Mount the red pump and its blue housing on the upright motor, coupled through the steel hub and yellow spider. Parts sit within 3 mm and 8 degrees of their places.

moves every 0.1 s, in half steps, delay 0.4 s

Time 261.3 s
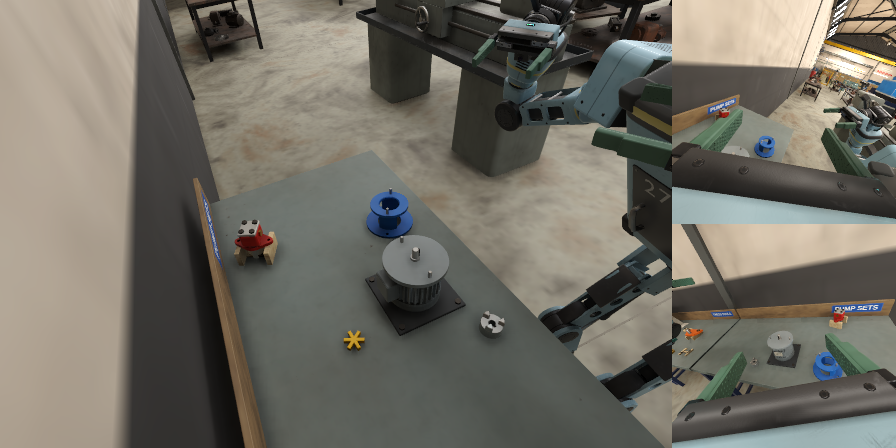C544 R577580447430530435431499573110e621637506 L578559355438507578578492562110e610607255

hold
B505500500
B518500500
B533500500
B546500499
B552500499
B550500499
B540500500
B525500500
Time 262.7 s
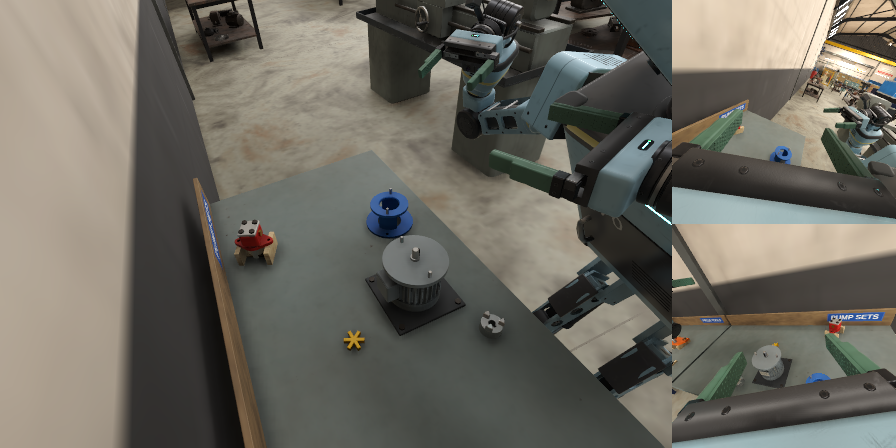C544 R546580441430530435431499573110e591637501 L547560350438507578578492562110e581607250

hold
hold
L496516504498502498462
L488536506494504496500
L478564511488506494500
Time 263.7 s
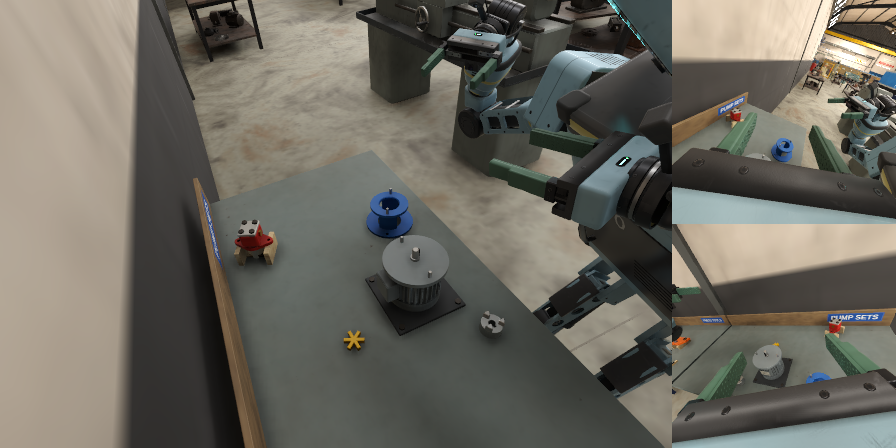C544 R547580442430530435432499573110e592637501 L546569352441514580580494560072e582610250

L516614498480510491500
L522614493480510491500
L528614491480512491500e540536485
L530612489480512491500
L530612487480510493500
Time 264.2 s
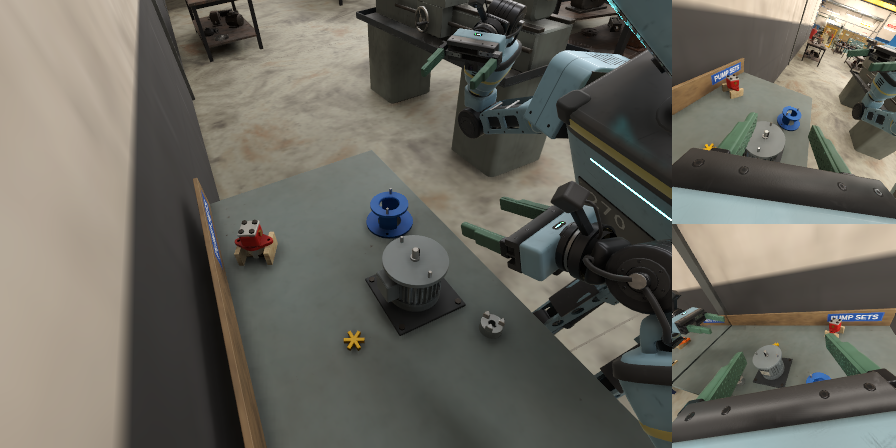C544 R547580442430530435432499573110e592637501 L544600354451533581585496553072e588621247

L530612487480510493500
L530608487480510493500e530504485
L528602489480510493500e515468478
L528600487480510495500e501446476
L526598485480508495500e493448482
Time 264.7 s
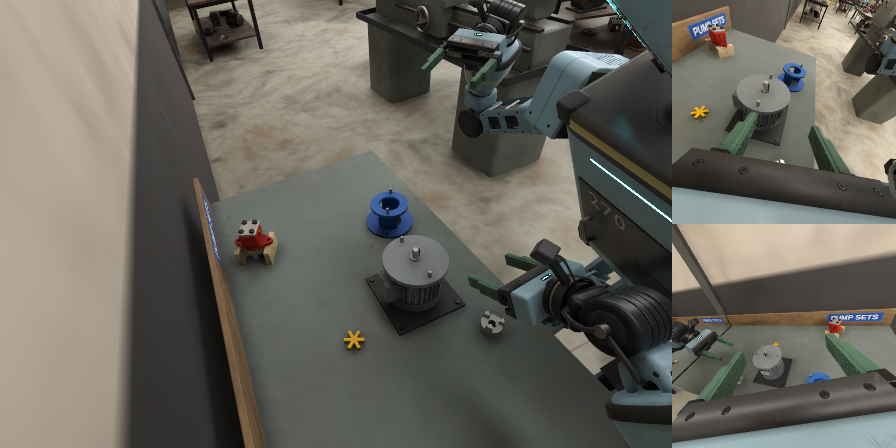C544 R547580442430530435432499573110e592637501 L552631351463551577589498545072e599630243

L520580487484506494500e490468492
L514554492490506496500e492482498
L508530496494504498500e494492500
Le496496502
L502502500
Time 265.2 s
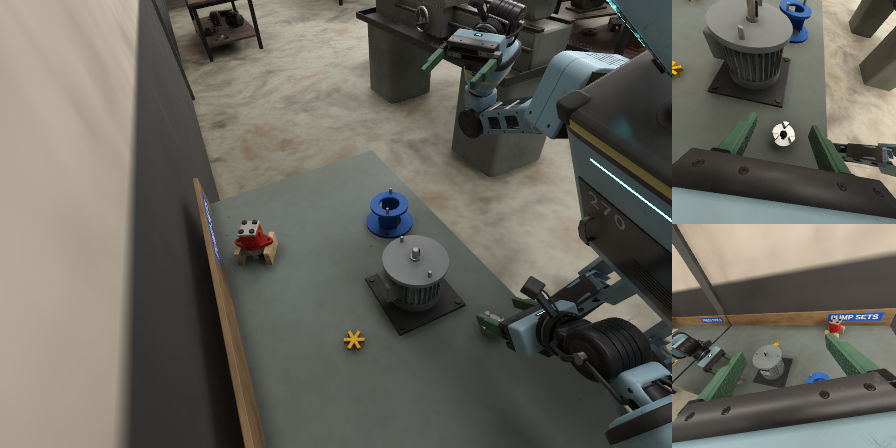C544 R547580442430530435432499573110e592637501 L560658348473567569593500537072e602623238

hold
L500500502
L498506504
L498516508
L498528516
L497538520e485520518
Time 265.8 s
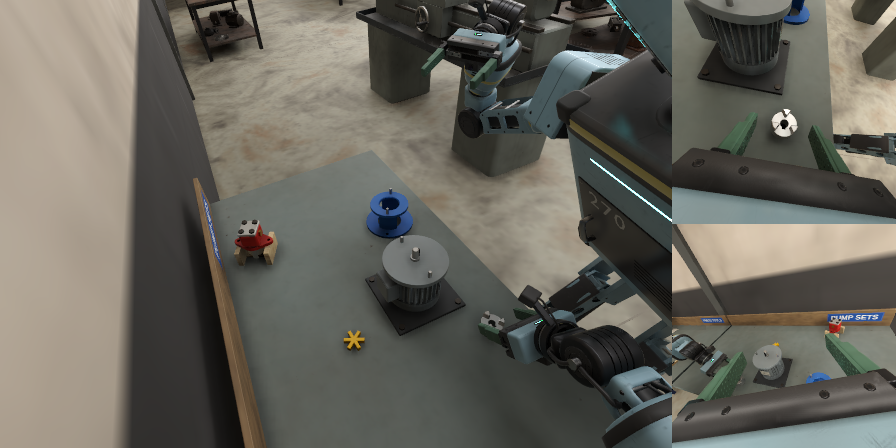C544 R547580442430530435432499573110e592637501 L561663347475569568594500535072e601621238

L497542520e480512517
L496540516e480504515
L498530512e482500511
L498518506e488498506
L498510502e494498504
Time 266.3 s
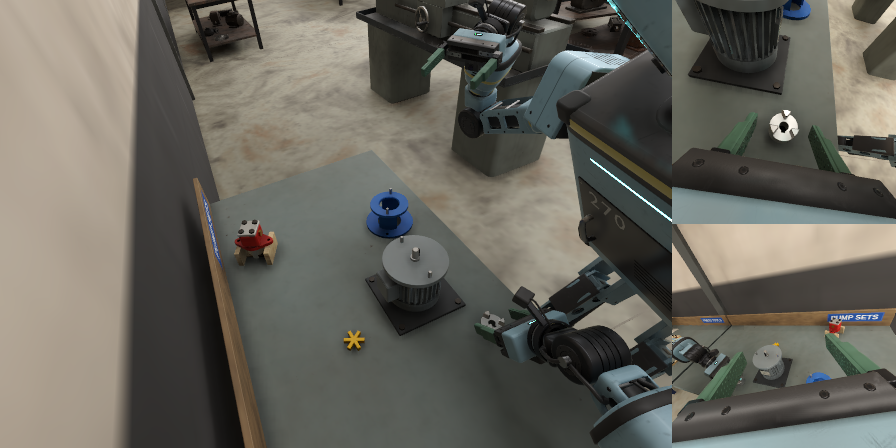C544 R547580442430530435432499573110e592637501 L561669350475569568594500535072e599624241

hold
hold
hold
L500500500500500500460
L500500500500500500460
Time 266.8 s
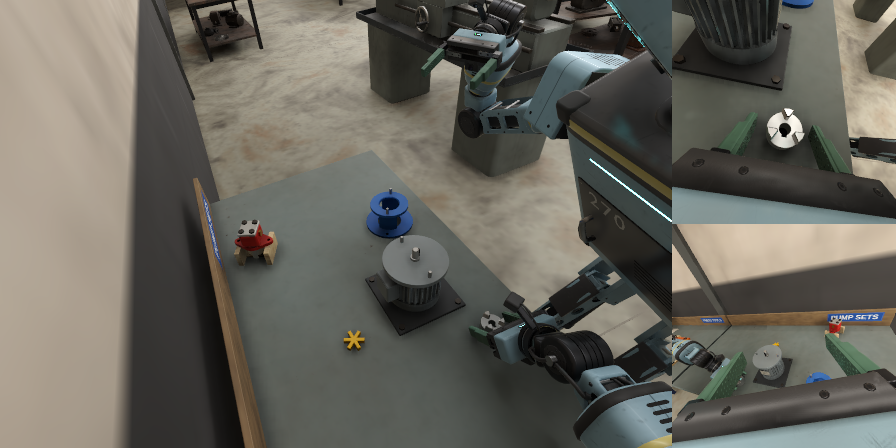C544 R547580442430530435432499573110e591637501 L560676353475569568594500535072e595625243

L500500500500500500460
L500500500500500500460
L500500500500500500490
L500500500500500500490
L500498500500498500490
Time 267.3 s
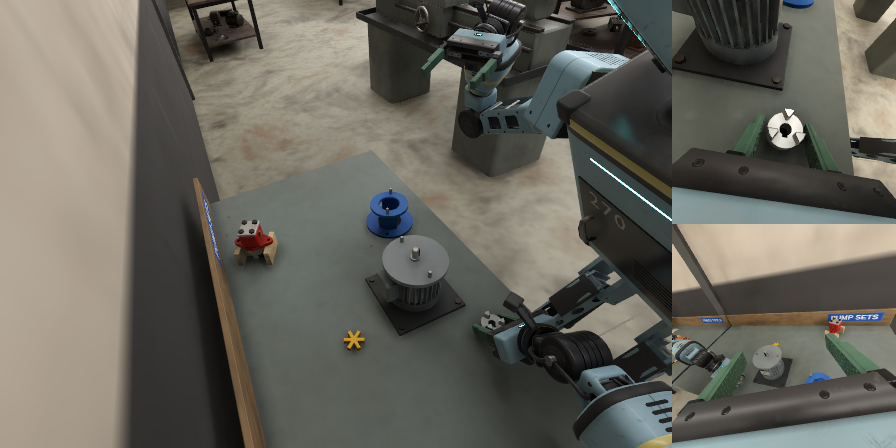C544 R547580442430530435432499573110e592637501 L560676353475569568594500535045e595625243

L500490500
L500478500500498500500e492482498
L494462502500492500500e486472500
L490448504500482500500e486480502
L486440508500474500500
L482442511502468500500
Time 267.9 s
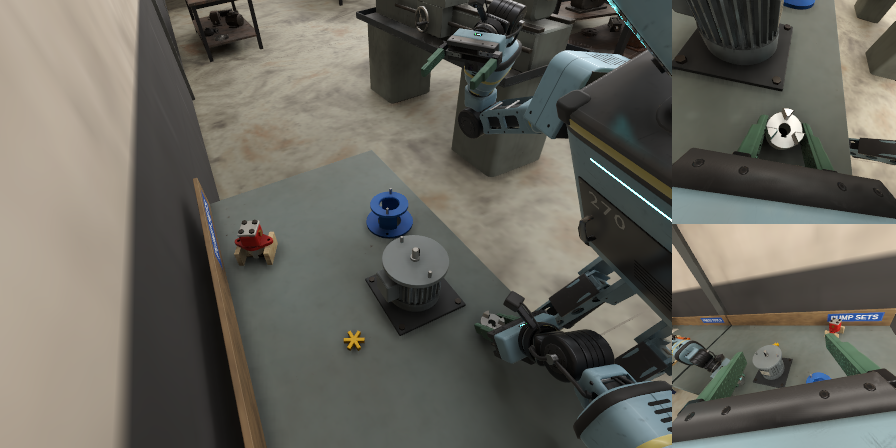C544 R547580442430530435432499573110e592637501 L560675353474569567593500536044e595625243

L478444513502464502500
L476446515500462500500
L474446515500462500500
L472448515500464500500
L473450517500464500500
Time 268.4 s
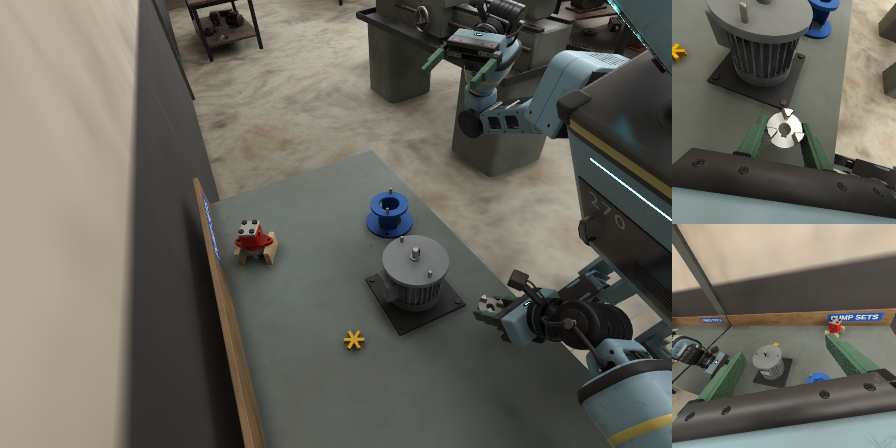C544 R547580442430530435432499573110e592637501 L557663354463570561585500552044e591621245

L471450519500462502500
L471452519500462502500
L471452519500464500500
L471454519500464500500
L469456521500464500500
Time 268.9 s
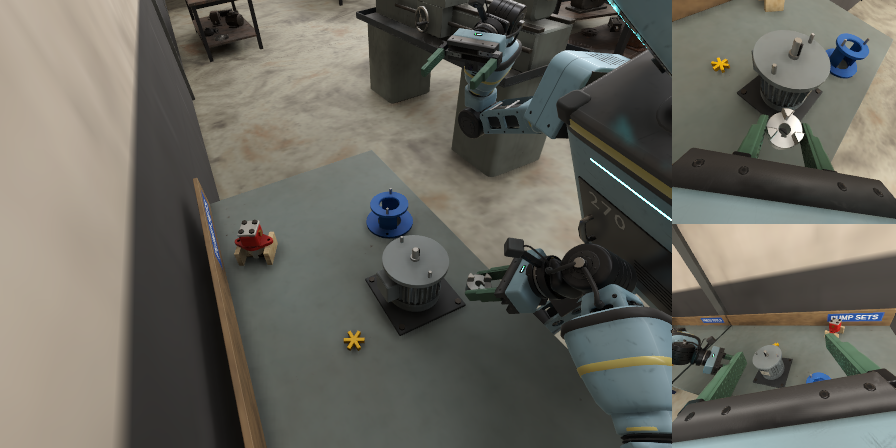C544 R547580442430530435432499573110e592637501 L549647359442570543560500580044e578621258

L469458523500464500500
L469460523500464500500e466452571
L467462523500464500500e470428567
L465464525500464500500e476418565
L465472527500462500500e482426567
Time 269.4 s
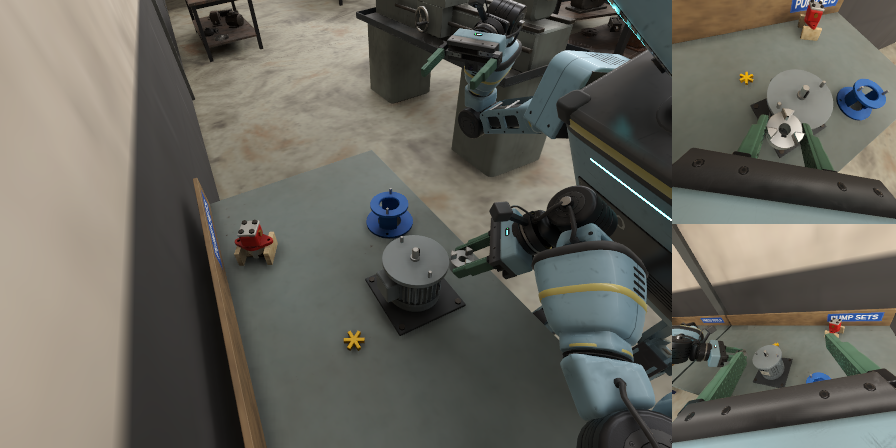C544 R547580442430530435432499573110e592637501 L540635364431570521529500596044e565616277

L463478529500462502500e488440566
L463492529500464502500e494454568
L467504527500466500500e498466564
L475520521500468500500e502474556
L480532515500474500500e503480546
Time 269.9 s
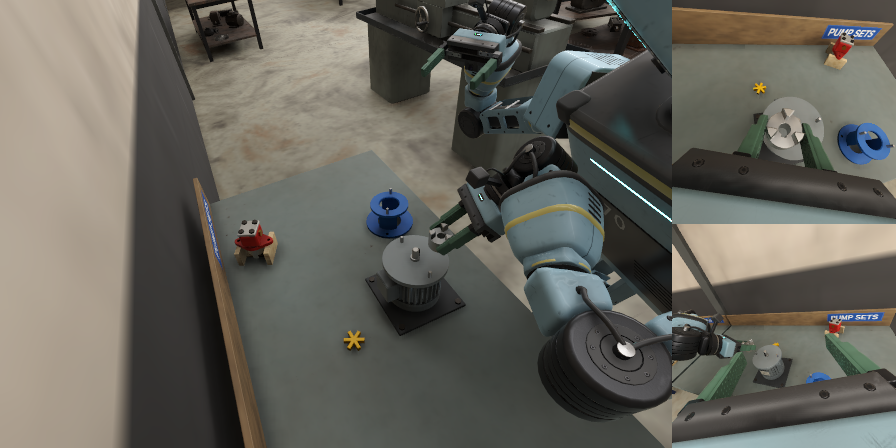C544 R547580442430530435432499573110e592637501 L530627371428570496494500600044e557599296

L488530510502484502500e503486530
L496524504500492500500e500496514
L500512502e500498506
Le500498500
hold
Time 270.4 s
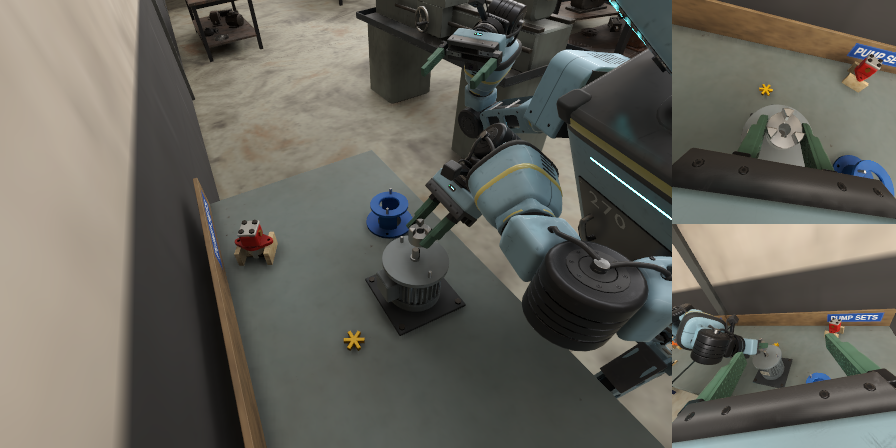C544 R547580442430530435432499573110e592636501 L523631376432569475466500594044e557590313

hold
L498500498e502490498
L496504496e502486498
L494508496500498500500e502484498
L496510496e500492500
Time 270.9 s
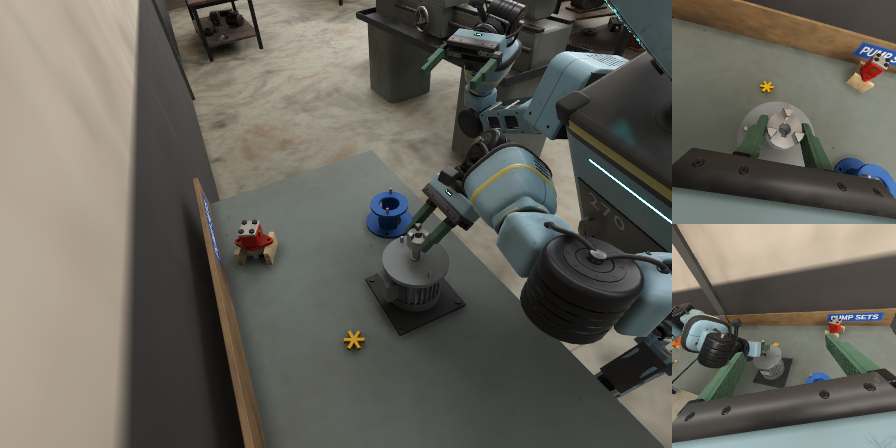C544 R547580442430530435432499573110e591637501 L522634377433569474464500593044e557590315

Le500494500
L500500500
hold
hold
L502502502e502490502
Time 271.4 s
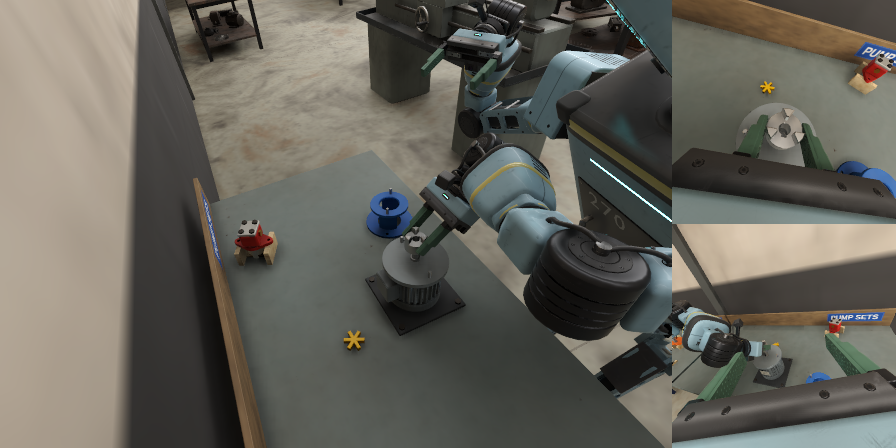C544 R547580442430530435432499573110e592637501 L521635376433569473463500593044e557587314

L502504502e502486500
L502508502e502488500
L502514500e502490502
L500514500e502492504
L500522500
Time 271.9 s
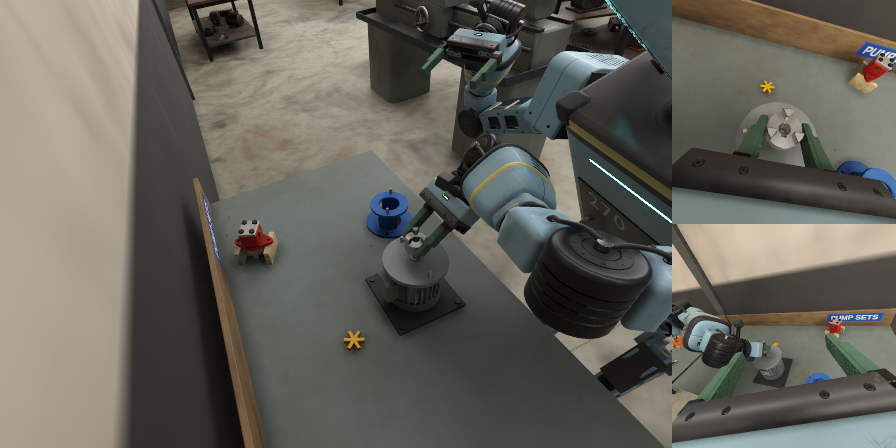C544 R547580442430530435432499573110e591637501 L521635376433569473464501593044e558586315

L500524500
L500522500
L500518500
L500514500
L500508500
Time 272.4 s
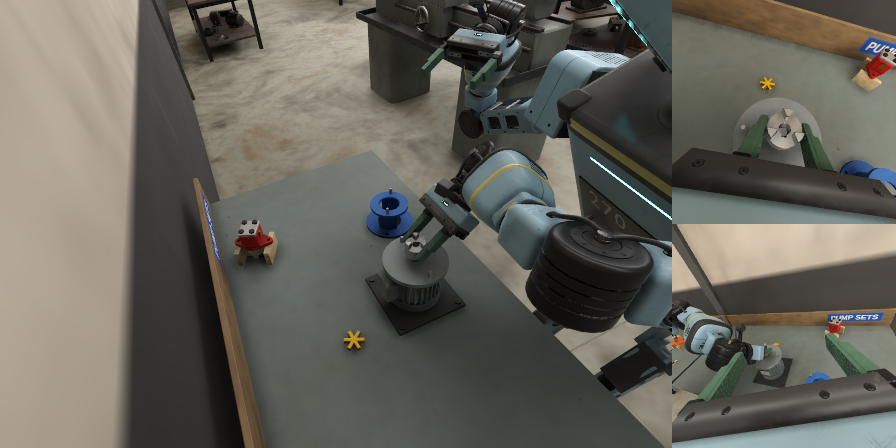C544 R547580442430530435432499573110e592637501 L521640376433569473464501593044e558585316

hold
hold
L500508500502500500528
hold
hold
hold
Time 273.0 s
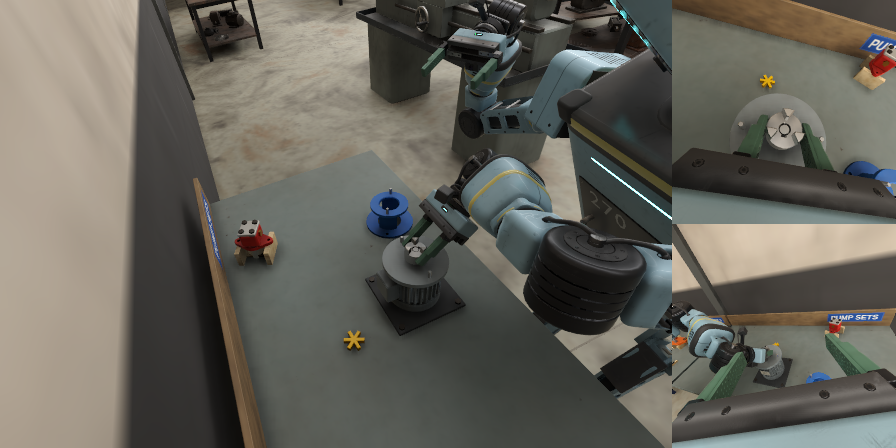C544 R548580442430530435432499573110e592637501 L521643376433569473463500593044e558587316

hold
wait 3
L504488502
L510476504
L518458505498502500500
L520444505498504500500
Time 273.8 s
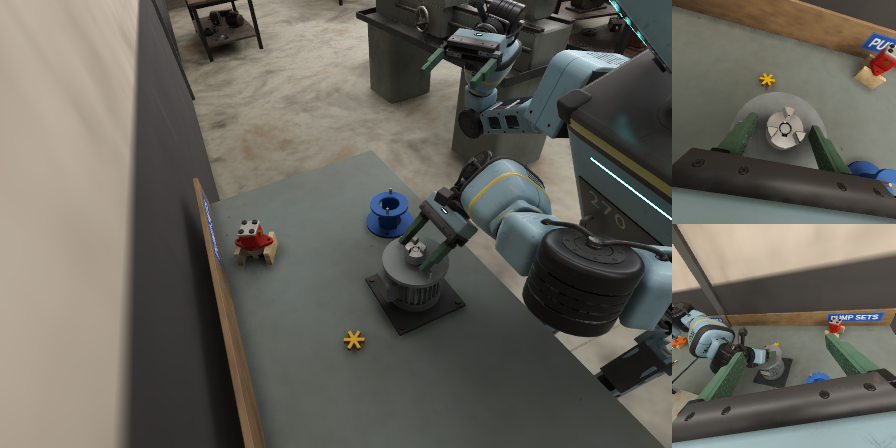C544 R547580442430530435432499573110e592637501 L521644376433569474463500593072e558588316

L508440496500510500500
L489446480500516500500
L463464461500524502500
L442482446500532502500
L432502438500536502500
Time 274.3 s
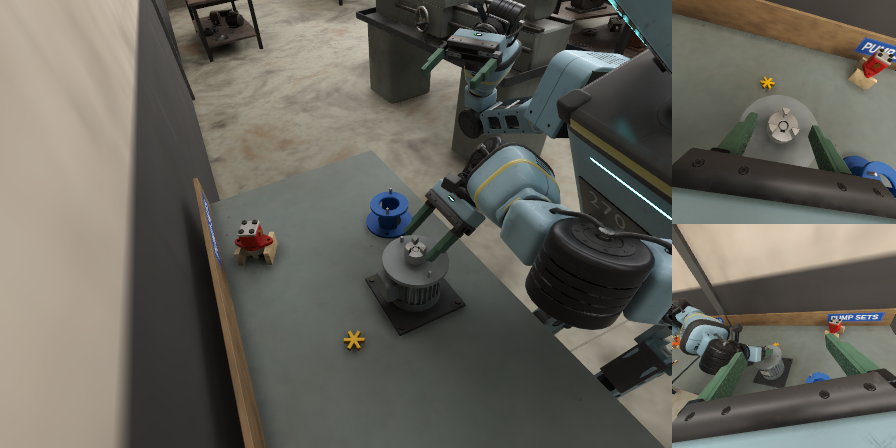C544 R547580442430530435432499573110e592637501 L524636377432569474465500594072e558583316

L430518438500536504500e515510393
L436536444500536504500
L440544446500538502500
L444556450500538502500
L449564454502536504500
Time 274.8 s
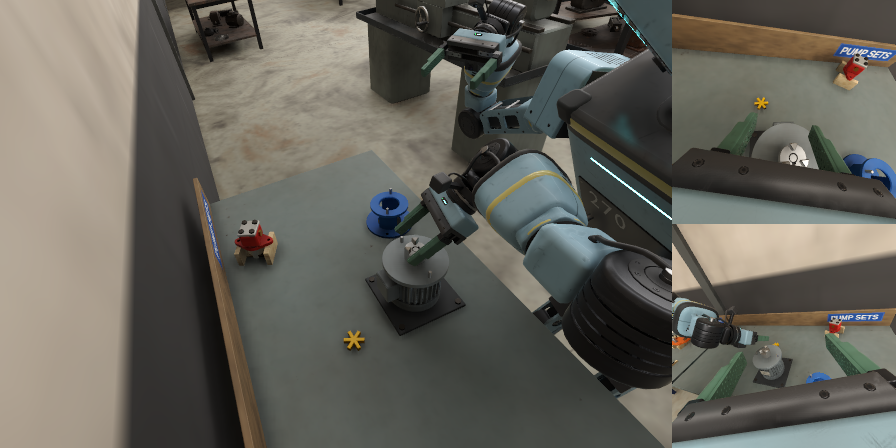C544 R547580442430530435432499573110e592637501 L514628366427568492488500599072e560579295

L455574461502536504500
L463580469502536502500
L471582477502536502500
L477578483502532504500
L486560488500524502500
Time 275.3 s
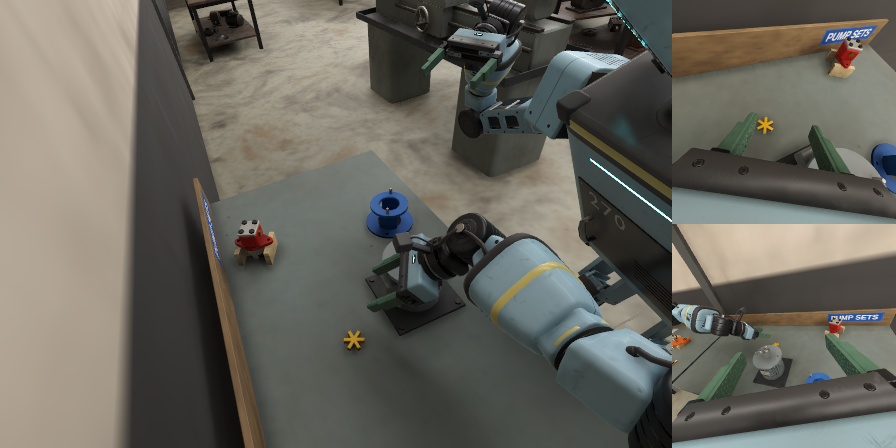C544 R547580442430530435432499573110e591637501 L499641352427566517523500597072e565588273

L494540494500516502500
L498518500500510502500
L500508500
hold
hold
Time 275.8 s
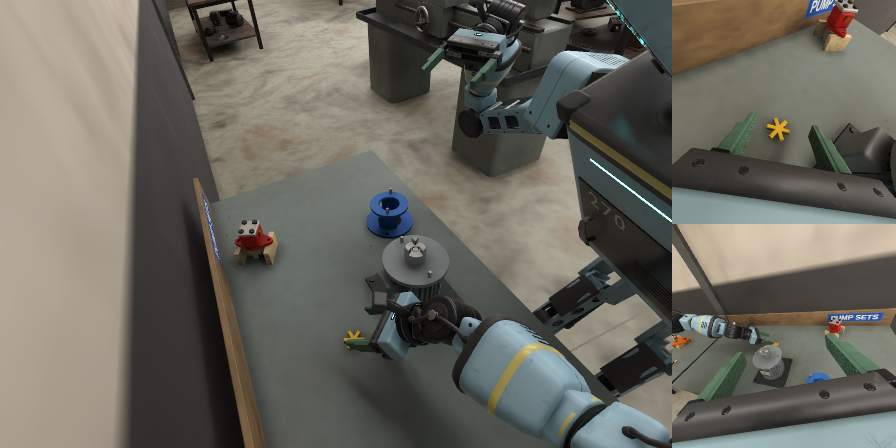C544 R547580442430530435432499573110e591637501 L492662346434565538550500586072e568599265

L496508502502500498497
L492518506
L488532508500500500500
L484540510
L484540508
L486536506
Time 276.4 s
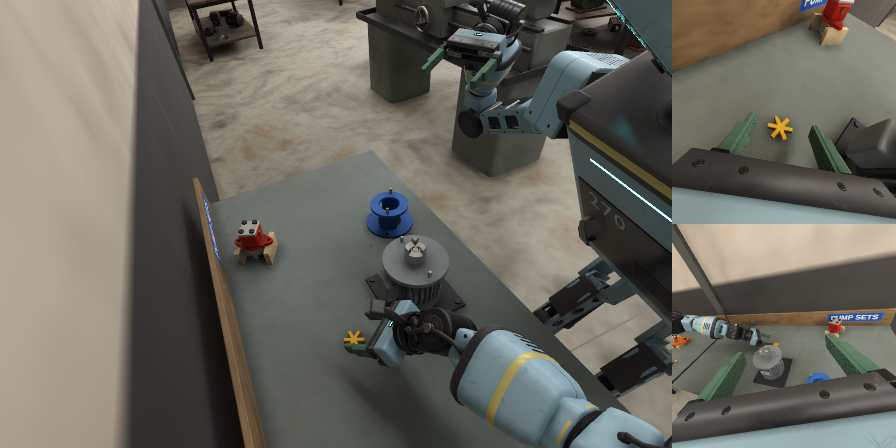C544 R547580442430530435432499573110e591637501 L491665346436564542554500584071e568600265

L490526504
L496516504500502500500
L498508502
hold
hold
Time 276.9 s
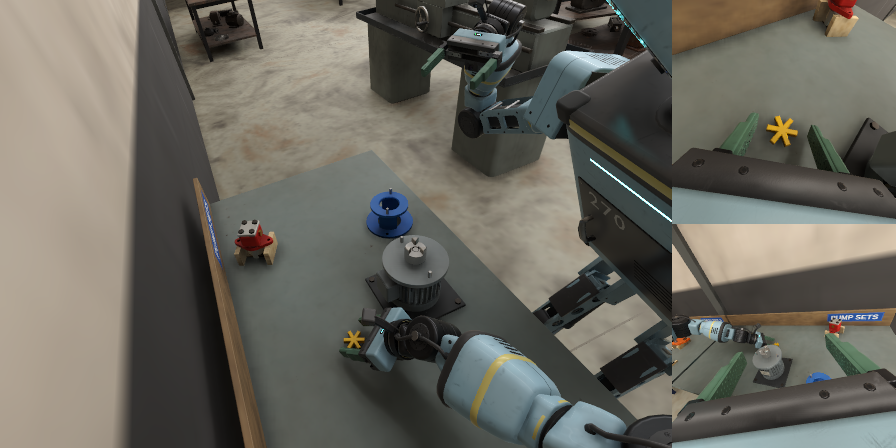C544 R547580442430530435432499573110e591637501 L487674348436564542554500584069e566607270

hold
L500500500500500500471
hold
hold
hold
hold
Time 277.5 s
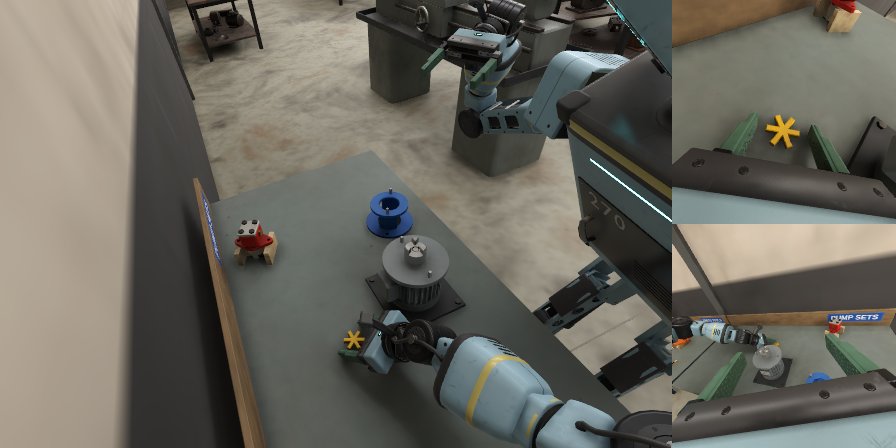C544 R547580442430530435432499573110e592637501 L487677348436564542555500583069e566608272

hold
L500492500
L502480500
L506458504
L512436510
L520416515500502500500
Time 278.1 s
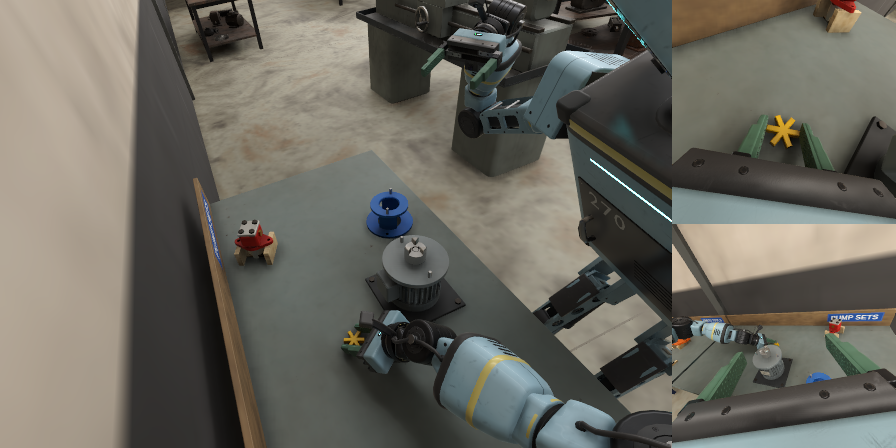C544 R547580442430530435432499573110e591637501 L487677348436564542555500583044e566608272

L531408523
L537406531500502500500
L541408535498502500500
L547410539500504498500
L551414542500504498500
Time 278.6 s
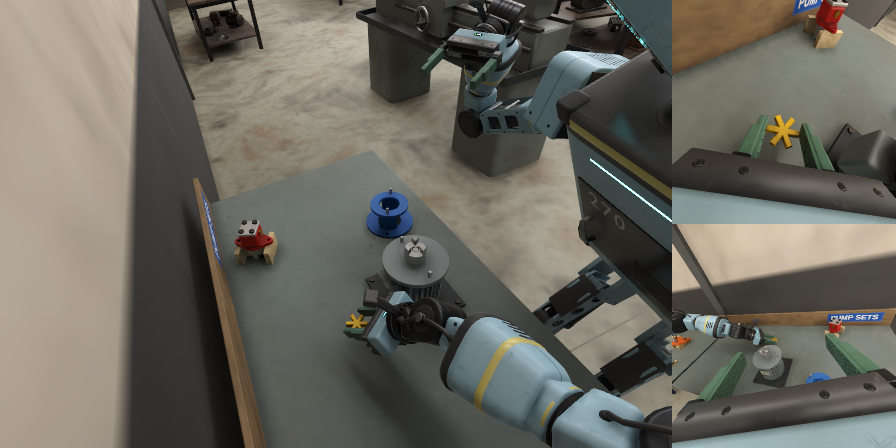C544 R547580442430530435432499573110e591637501 L490661351436564543556500583044e566599269

L555420544
L559424548500502500500e505444520
L564438554500504500500e503448524
L566458556
L562486552500502500500
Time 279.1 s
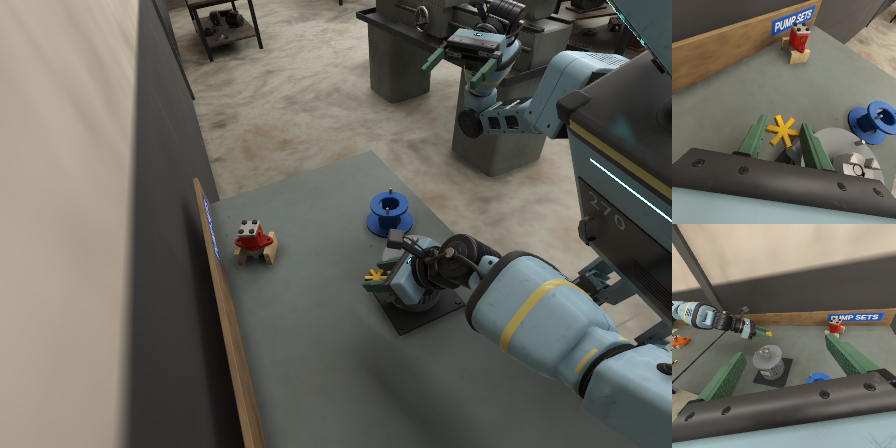C544 R547580442430530435432499573110e591637501 L502636361437564544557500582044e568582269

L551514542500502500500
L535528529
L516528516
L506520506
hold
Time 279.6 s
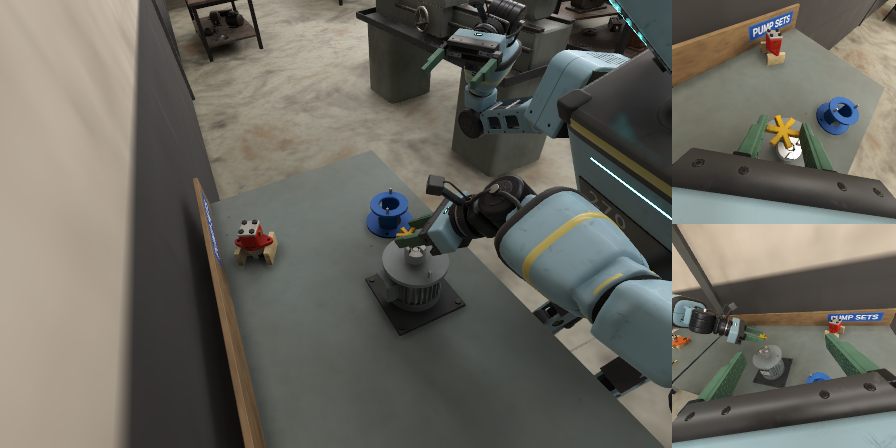C544 R547580442430530435432499573110e592637501 L519625375438564545559500581044e567571276

hold
hold
L498502500
L498504498500502500500
L498510498
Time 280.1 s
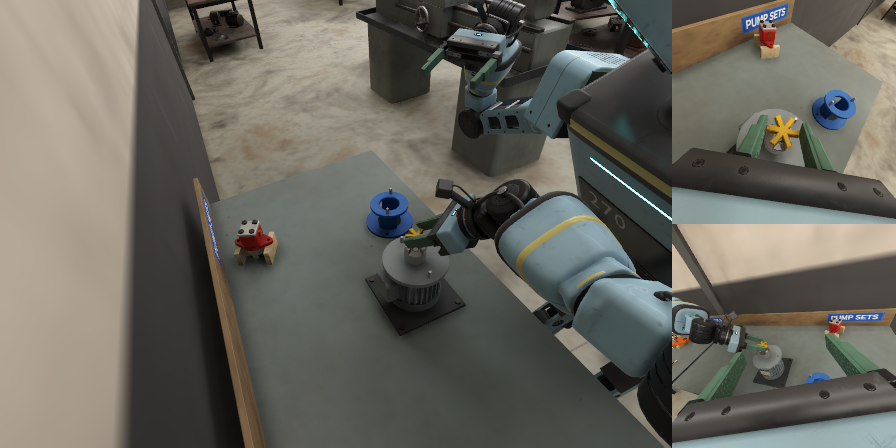C544 R547580442430530435432499573110e592637501 L522630378438564546560500580044e565575279

L498512498
L500516500
L500518500
L500522500
L500522500
L500522498
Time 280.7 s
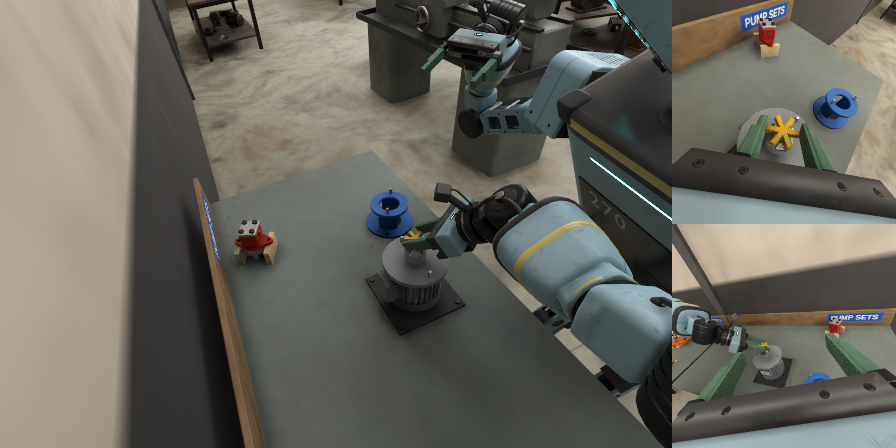C544 R547580442430530435432499573110e592637501 L522632378439564546560500580044e565576279

L498518500
L498508498
hold
hold
hold
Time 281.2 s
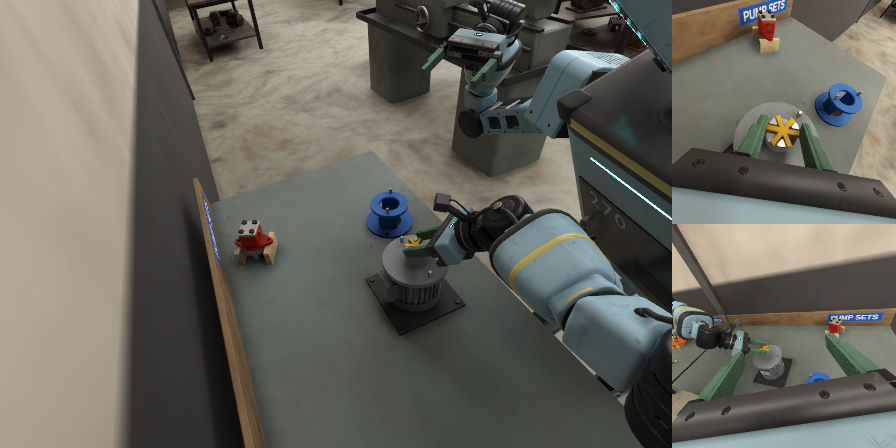C544 R547580442430530435432499573110e592637501 L522638378439564547561500580044e564580279

L498506498500500500526
hold
hold
hold
hold
hold
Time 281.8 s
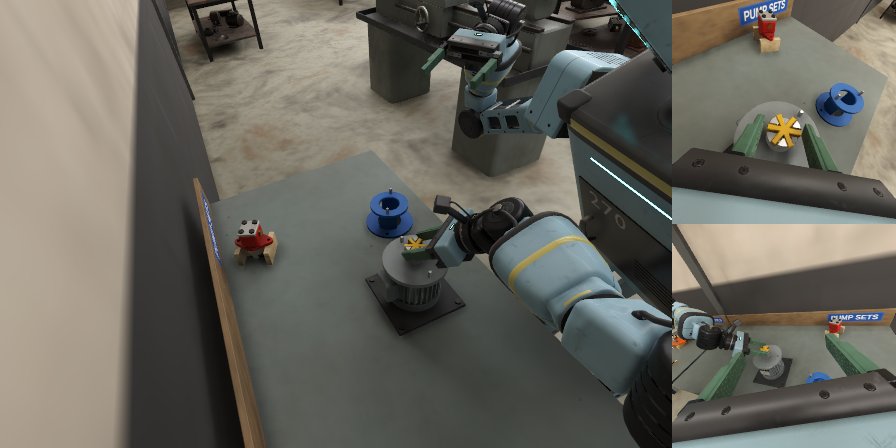C544 R547580442430530435432499573110e592637501 L522639378439564547561500580059e563581279

hold
R488512500502502498500 L506490498
R476524503504504496500 L512476494
R458542505506506492500 L520456485
R442558508508508490500 L525442475
R434570508510510488500 L531442461
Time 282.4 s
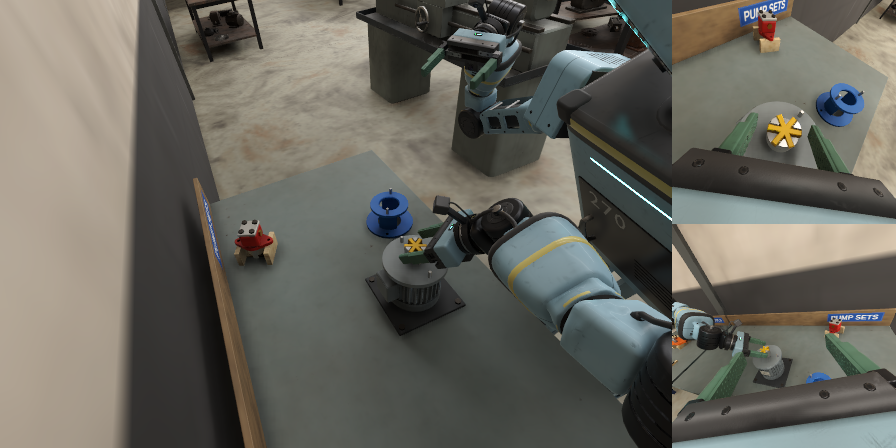C544 R547580442430530435432499573110e592637501 L522638378439564547561500580070e563581279

R434578508510512488500 L534450445498502500500
R436582508510512488500 L538468425498504500500
R440584506510512486500 L541486411500504498500
R448590504510512486500 L541498407500504498500
R456594501510510486500 L537504413
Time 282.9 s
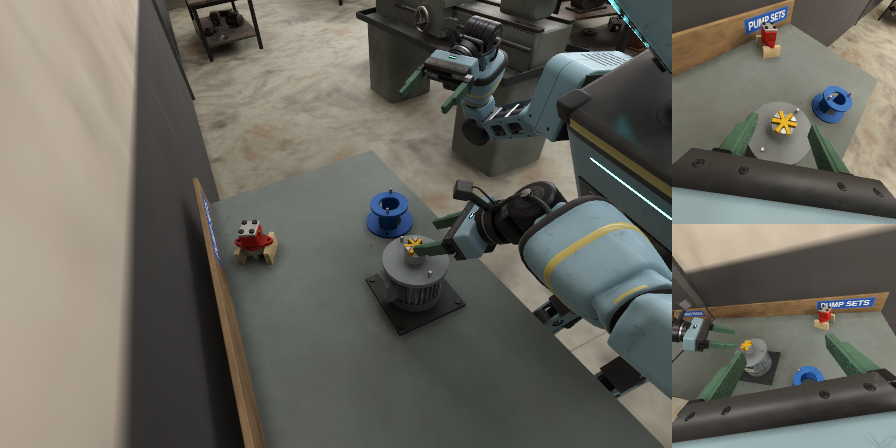C544 R534595443429540442437499577110e594642499 L528625371439564547561500580070e568573273

R468596501510510486500 L528506435500502500500
R478598501510512486500 L519504459
R492602498510512486500 L509502480
R506602496508512486500
R518598495508510486500
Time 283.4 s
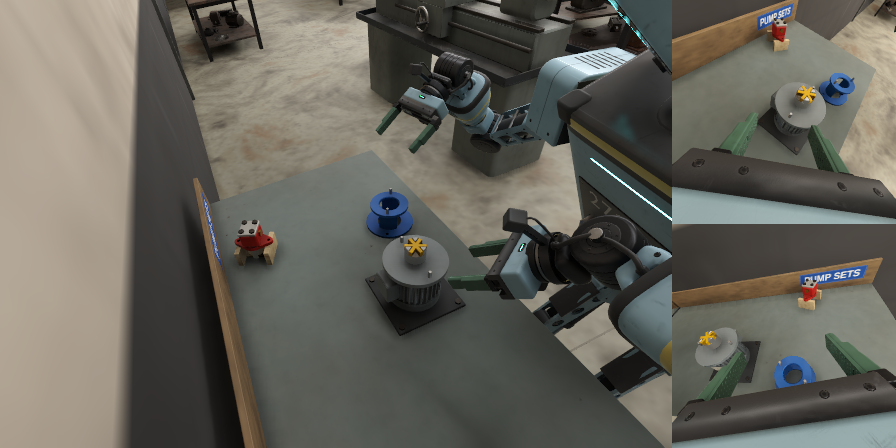C544 R520619444430554453444500583110e600648496 L539623348440564549563500578070e586571250

R524588495508510486500e543530479
R522564495506508490500 Le500492504
R518542495504504494500
R510520498502502496500
hold
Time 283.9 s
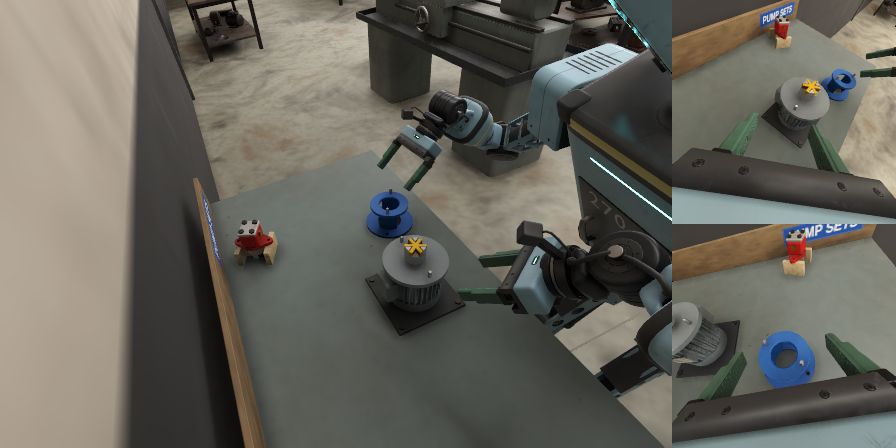C544 R521645443434566465453500588110e610655492 L541623344441564549563500577070e592573244

hold
R494510498
R490524494
R482536489
R476544485
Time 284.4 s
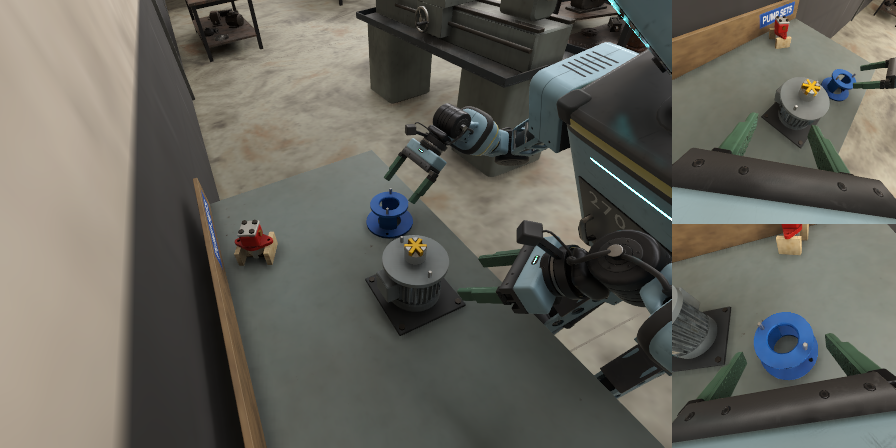C544 R524653442435569468456500590110e616658489 L541623344441564549563500577070e592572245

R469538483
R469528483
R476516487
R484510492
R492504496
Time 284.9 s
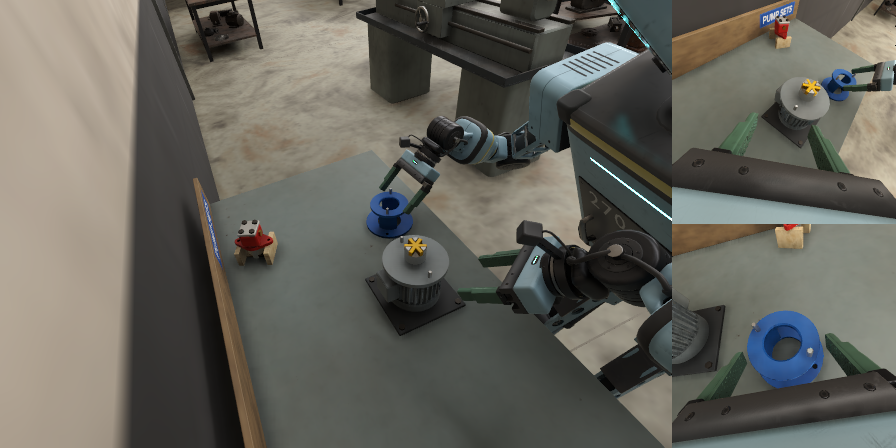C544 R519661440436570468456500590110e615660487 L541623344441564549563500577070e592572245

hold
hold
R500500500
R500500500500500500460
R500500500500500500460
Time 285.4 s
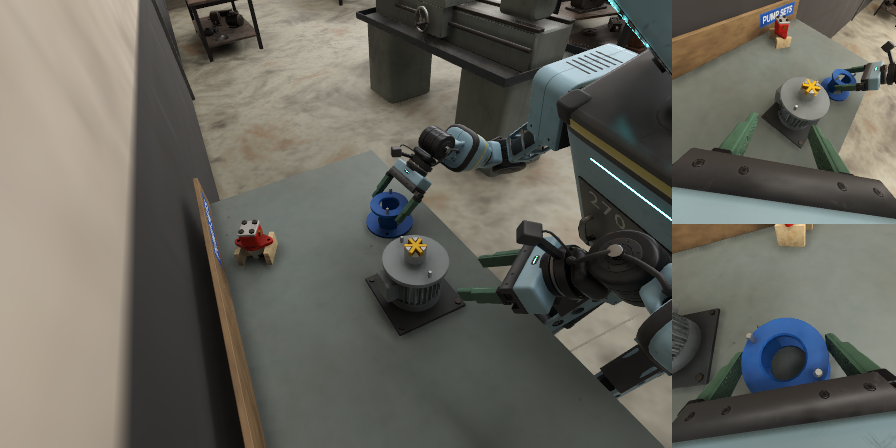C544 R515664437436569468456500590110e611662484 L541623344441564549563500577070e592572245

R500500500500500500460
R500500500500500500490
R500498500500500500490
R500486500500500500490
R500470496500498500500
R502444486500492502500
R505422474500488502500
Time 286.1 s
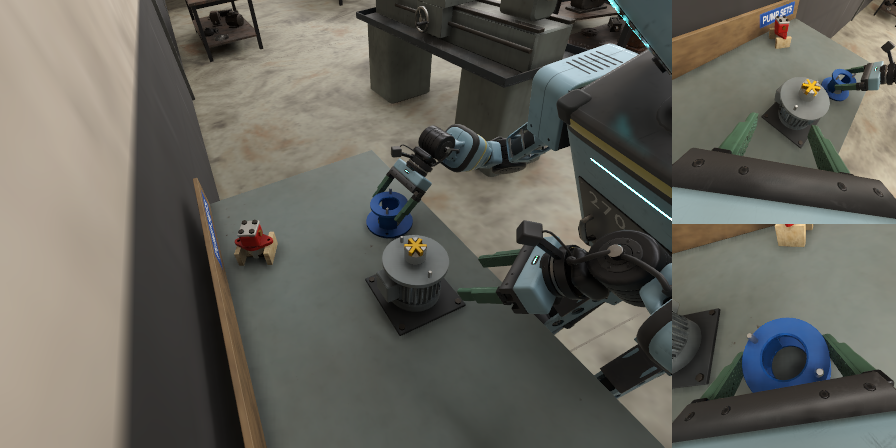C544 R515664437436569468456500590103e611662484 L541623344441564549563500577070e592572245

R507410460500484500500e426474510
R508406448500480500500
R508408438500478502500
R508412432500478502500
R510418428498478500500e401462477
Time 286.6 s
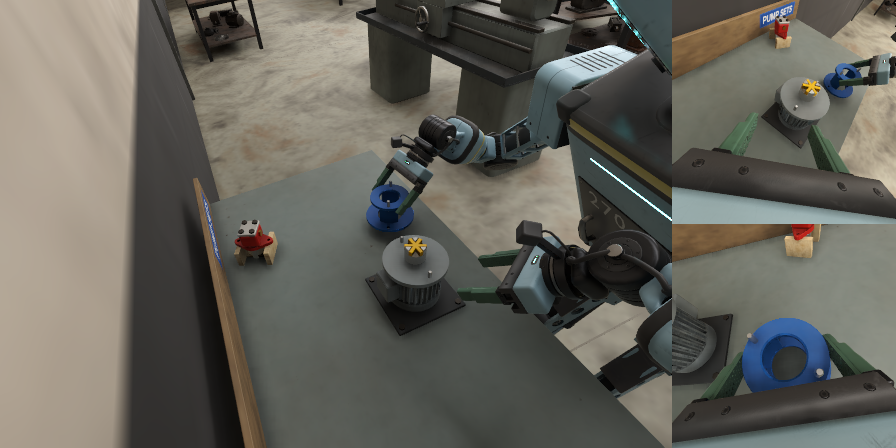C544 R515654434437569465451500587103e604658487 L541623344441564549563500577070e592572245

R510420424498478500500e401464463
R509424418498478502500e405450465
R511428414500478502500e411438467
R513434412500478500500e417436465
R511442408498478500500e425442454
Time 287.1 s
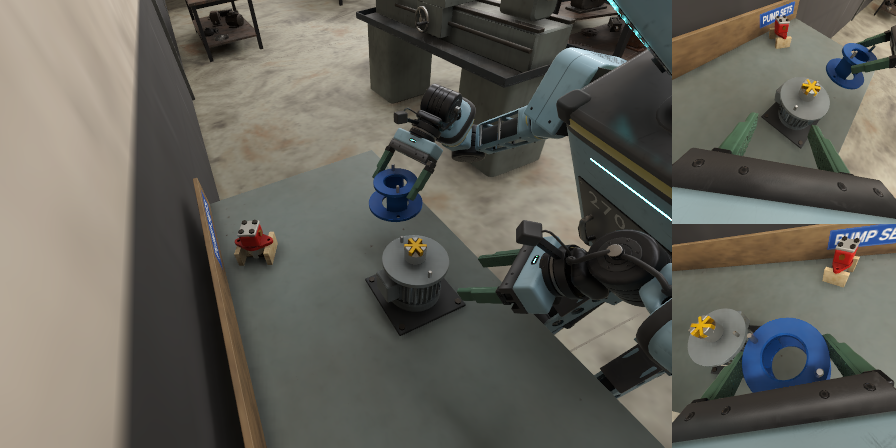C544 R517631418445570454435500576103e579648485 L541623344441564549563500577070e592572245

R511462404498478500500e438464440
R511480404498478502500e452486429
R509506418498480502500
R508526438500484500500
R505530466
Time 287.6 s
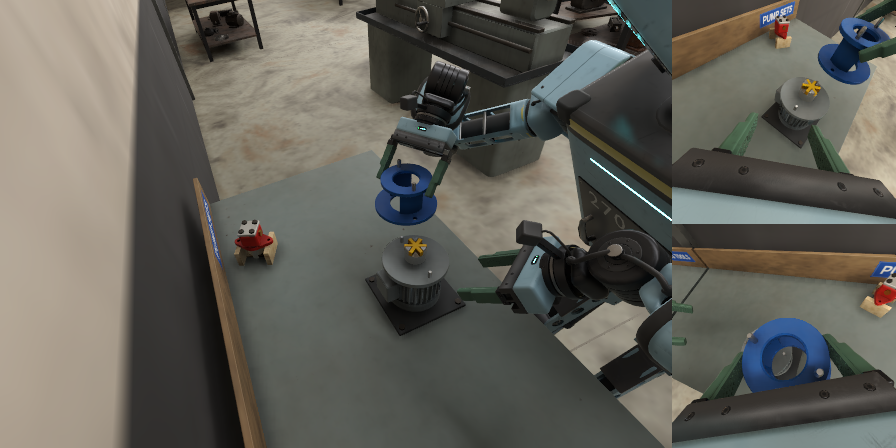C544 R520613394456570444421500562103e555633475 L541623344441564549563500577070e592572245

R504522486500496500500
R502510496
hold
hold
hold
